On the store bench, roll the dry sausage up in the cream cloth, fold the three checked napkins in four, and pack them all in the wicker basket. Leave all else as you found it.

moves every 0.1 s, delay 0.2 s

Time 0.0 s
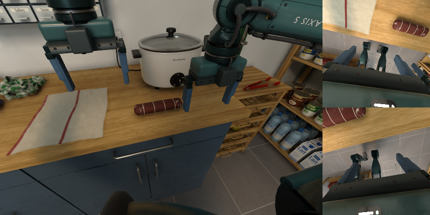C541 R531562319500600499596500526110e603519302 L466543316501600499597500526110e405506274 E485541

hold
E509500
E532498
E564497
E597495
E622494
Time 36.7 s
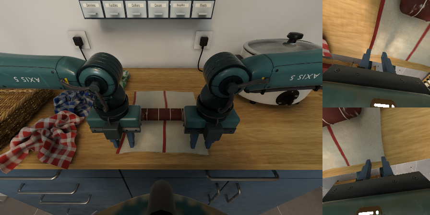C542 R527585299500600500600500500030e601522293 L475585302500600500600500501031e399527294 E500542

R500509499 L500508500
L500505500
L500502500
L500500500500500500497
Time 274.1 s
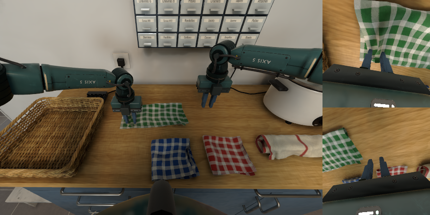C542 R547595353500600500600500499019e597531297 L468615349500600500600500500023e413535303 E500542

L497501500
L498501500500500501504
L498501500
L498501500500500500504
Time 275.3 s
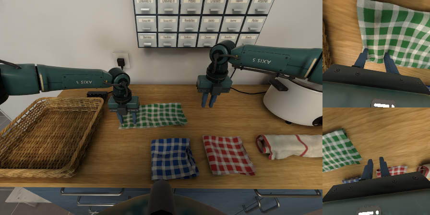C542 R547595352500600500600500499019e597531297 L465615349500600500600500500046e410535302 E500542

L501491500
L500491501
L498491506
L495492512
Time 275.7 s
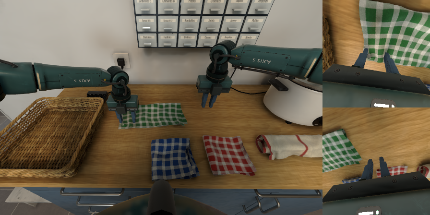C542 R547595352500600500600500499019e597531297 L465613349500600500600500500046e410534301 E500542

L494492515
L494492515500500500497
L494492514
L495493513
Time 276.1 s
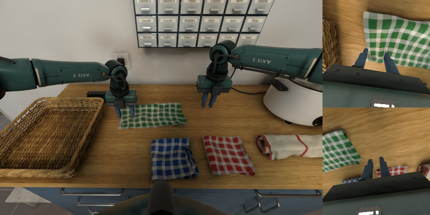C542 R547595352500600500600500499019e597531297 L463609353500600500600500500046e411533302 E500542

L497495508
hold
hold
hold
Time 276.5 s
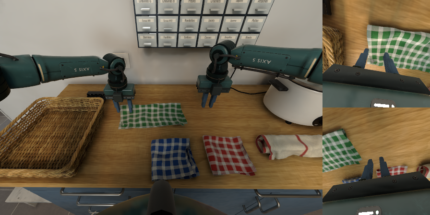C542 R547595352500600500600500499019e597531297 L461606358500600500600500500043e412533302 E500542

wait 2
R512495494500507500506 L499502501
R523490488500514500512 L499503501500499500500
R528488486500516500500 L499503499
R528489487500516500506e521491482 L499502499500499500500
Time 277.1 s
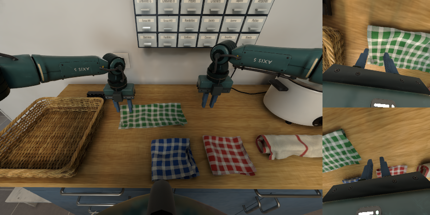C542 R549594351500600500600500495025e599530296 L461607358500600500600500500043e412533302 E500542

R527489487500516500500 L498503500500498500500
R527488486500516500506 L498503500500498500500
R528489486499516500500 L498503500
R528489487499516500506 L499503500500499500500
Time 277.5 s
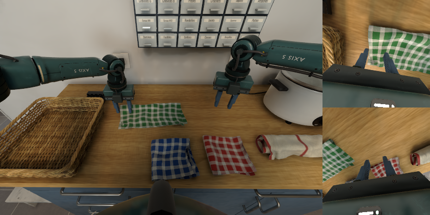C542 R561589345500600500596500471037e609527288 L460608358500600500600500502043e412534302 E500542

R527490487500515500500 L499503500500498500500
R527491486500516500506 L498503500
R528493486500517500500 L498503500500499500500
R528495485499517500506 L498503500500498500500
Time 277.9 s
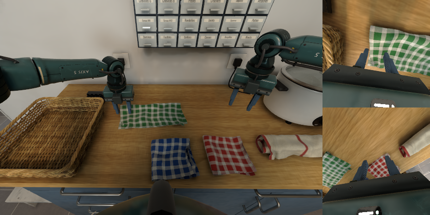C542 R573584339500600500586500449049e617527279 L459609358500600500600500505043e412534302 E500542

R528497486499518500500 L499503500
R528498485500518500506 L499503499500499500500
R528499485500518500500 L498503499500499500500
R527498485500518500505 L498503500500498500500
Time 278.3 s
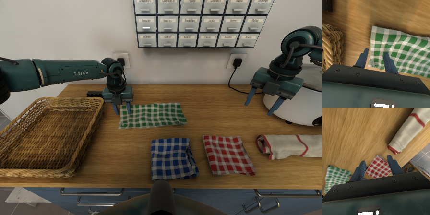C542 R587582332500600500567500426066e625529266 L459610358500600500600500507043e411535302 E500542

R527498486500518499500 L499504500
R528499486500517500506 L500506500
R528499485499517500500 L500507500
R528498485499518500506 L500506501
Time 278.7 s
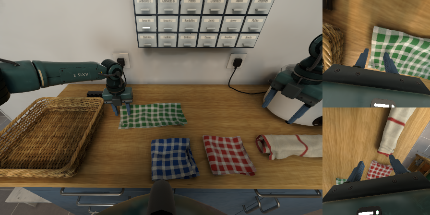C542 R597581327500600500547500412072e629531259 L458612358500600500600500509043e411536302 E500542

R527498486500518500500 L500506500
R527499486500518500506 L500506500
R528499485500518500500 L500504500
R526498486500516500500
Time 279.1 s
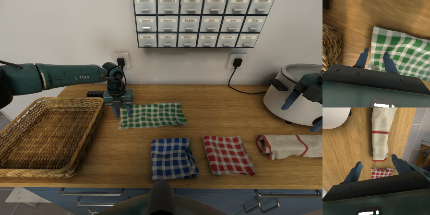C542 R609581320500600500522500402084e632534249 L458615358500600500600500509043e411537302 E500542

R516499492500510500500
hold
hold
hold
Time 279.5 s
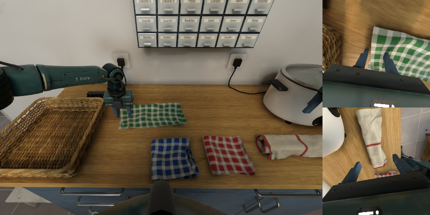C542 R620580315499600500499500400090e634537242 L458615359500600500600500509043e411537303 E500542

hold
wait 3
L501502500500500501496
R500500501 L502502500500500501491
L503502500
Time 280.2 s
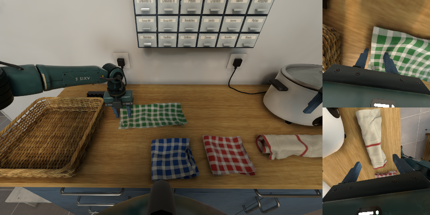C542 R619580315499600500499500400090e634537242 L458615358500600500600500509043e411537303 E500542

L502502500500500500495
L502502500
L502502500500500500495
L503502500
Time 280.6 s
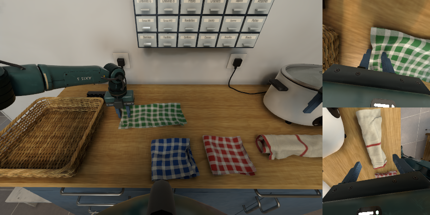C542 R620580315499600500499500400090e634537242 L459615359500600500600500509029e412537303 E500542

L503502499500500501494
L503502499
L502502500499500500496
L503502500
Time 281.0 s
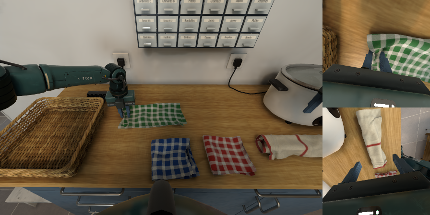C542 R619580315499600500500500400090e634537242 L460615359500600501600500509019e413537303 E500542

L503502500500500500495
L503502500
L502502500500500500497
L503502500
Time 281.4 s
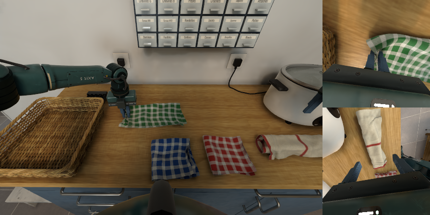C542 R619580315499600500500500400090e634537242 L461615359500600500600500509010e414538303 E500542

L503502500500500500495
L503502500
L503502500
hold
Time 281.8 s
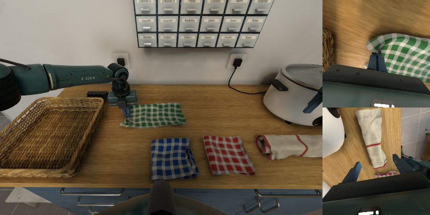C542 R619580315499600500500500400090e634537242 L462615359500600501600500509002e414538304 E500542

hold
hold
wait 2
L501496499
L502490499e502491501
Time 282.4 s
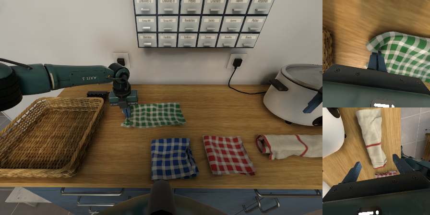C542 R619580315499600500500500400090e634537242 L463615359500600501600500509002e415538304 E500542

L503486500
L503485500
L503485500
L502486501
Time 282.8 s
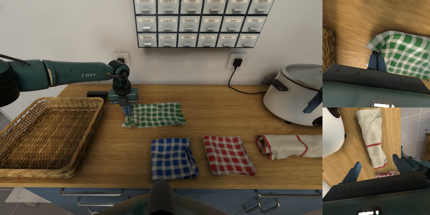C542 R619580315499600500500500400090e634537242 L464611359500600501600500509002e415534304 E500542

L501491500
hold
hold
hold
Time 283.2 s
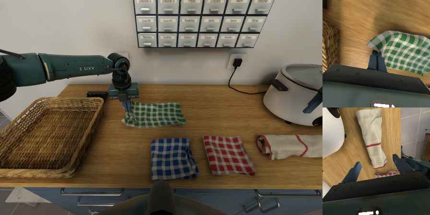C542 R619580315499600500500500400090e634537242 L465606359500600501600500509002e415532304 E500542

hold
hold
hold
hold
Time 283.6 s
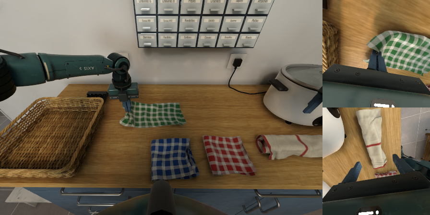C542 R619580315499600500500500400090e634537242 L465606359500600500600500509002e415532304 E500542

hold
L506492501500500502500
L512483501500500503500
L515480501501500504500
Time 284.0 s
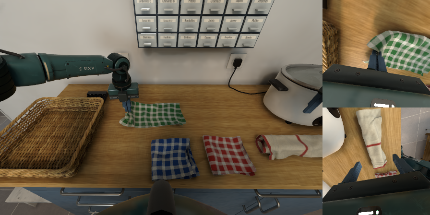C542 R619580315499600500500500400090e634537242 L465606359500600500600500509002e415532304 E500542

L515483501501500504500
L516486502501500503500
L517487502502500503500
L517489501502500503500
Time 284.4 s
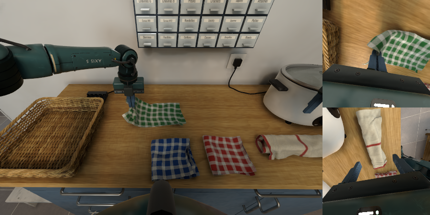C542 R619580315499600500500500400090e634537242 L470599359495600501599505509002e421528305 E500542

L517491501502500503500
L517493502502500503500
L518494502502500503500
L519495501502500503500
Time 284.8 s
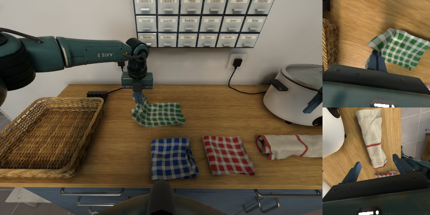C542 R619580315500600500500500400090e634537242 L479593360490599504599510509002e430525307 E500542

L520497501502500503500
L520499502502500503500
L520500502502499503500
L520500501502499503500
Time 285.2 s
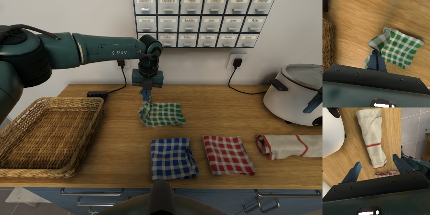C542 R619580315500600500500500400090e634537242 L488592360486599507599514509002e440525308 E500542

L520501501502500504500
L519504502502500503500
L519505502503500502500
L519507502503500503500
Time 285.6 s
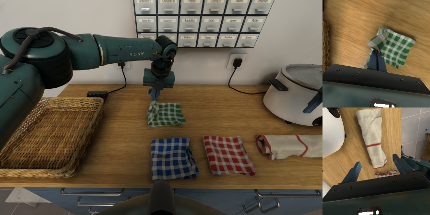C542 R619580315500600500500500400090e634537242 L496592360480598510598519511002e450527308 E500542

L519508501502500503500
L519509501502500502500
L518510502503500502500
L517512502502500503500
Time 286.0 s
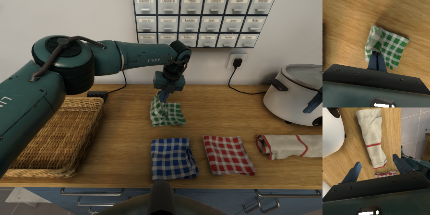C542 R619580315500600500500500400090e634537242 L504595361477597512597521511002e458529307 E500542

L518513502502500502500
L517516501502499502500
L516517502503500502500
Re501500500 L515515501e519525492
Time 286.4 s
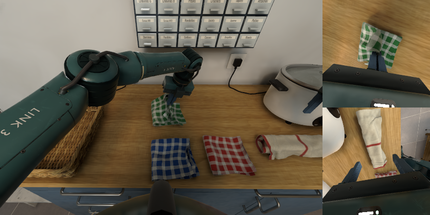C542 R619580315499600500500500400090e634537242 L512601361474595516596524513002e472537303 E500542

L509511501e510528494
L503508501501500500500e502523497
Le499513499
L499501500
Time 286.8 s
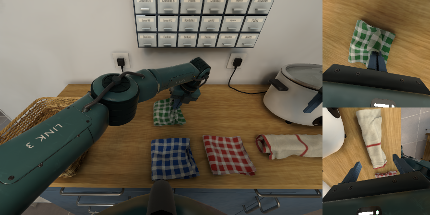C542 R619580315499600500499500400090e634537242 L517606362473595517596525513002e477545301 E500542

hold
hold
L502501500501500498500
L504501500502501497500
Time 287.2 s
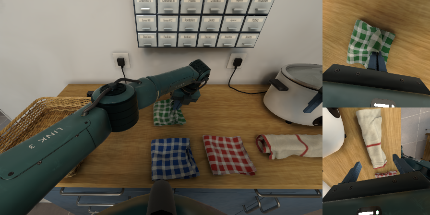C542 R619580315499600500500500400090e634537242 L517607361473595518596525513002e477548301 E500542

L504502500502501496500
L503502500502501496510
L502501500502501497507
L501501499501500498511
